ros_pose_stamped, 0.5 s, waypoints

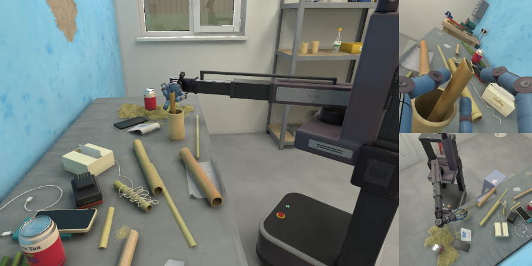R 586 500 970, -61 79 -1, 79 61 -1, 45, tips 0 -31 146, 26 15 146, -26 15 147. Camera -164 1210 1295, 58 -70 -42, -77 -64 0
pose: {position: {x: 0.5861, y: 0.5002, z: 0.9701}, orientation: {x: -0.320, y: -0.635, z: -0.307, w: 0.633}}
gripper: {position: 0.0448}
thumb: {thumb_x: 0.0000, thumb_y: -0.0305, thumb_z: 0.1463}
index: {index_x: 0.0262, index_y: 0.0152, index_z: 0.1464}
middle: {middle_x: -0.0263, middle_y: 0.0153, middle_z: 0.1466}

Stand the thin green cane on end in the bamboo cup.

pose: {position: {x: 0.5863, y: 0.5005, z: 1.1011}, orientation: {x: -0.317, y: -0.629, z: -0.310, w: 0.639}}
thumb: {thumb_x: 0.0000, thumb_y: -0.0303, thumb_z: 0.1463}
index: {index_x: 0.0260, index_y: 0.0154, index_z: 0.1462}
middle: {middle_x: -0.0264, middle_y: 0.0153, middle_z: 0.1468}
